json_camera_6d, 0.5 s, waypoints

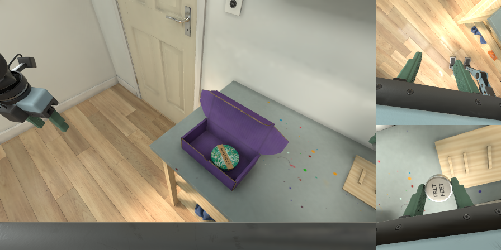R 571 57 534, 13 54 83, 71 54 -46, 46. L -357 -1 484, 0 54 84, 99 14 -9, 60. Base. Head 0 50. Camera 616, 0 -65 -76
{"right": {"position": [0.571, 0.057, 0.534], "rotation": [0.698, -0.645, 0.312, 0.705, 0.542, -0.457], "gripper": 0.046}, "left": {"position": [-0.357, -0.001, 0.484], "rotation": [0.164, -0.828, 0.536, 0.986, 0.139, -0.088], "gripper": 0.060}, "base": [0.000, 0.000, 0.000], "head": [0.001, 0.870]}

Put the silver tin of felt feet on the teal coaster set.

{"right": {"position": [0.434, 0.061, 0.486], "rotation": [0.697, -0.640, 0.323, 0.706, 0.535, -0.464], "gripper": 0.040}, "left": {"position": [-0.357, 0.000, 0.484], "rotation": [0.160, -0.833, 0.530, 0.987, 0.132, -0.090], "gripper": 0.060}, "base": [0.000, 0.000, 0.000], "head": [0.007, 0.868]}
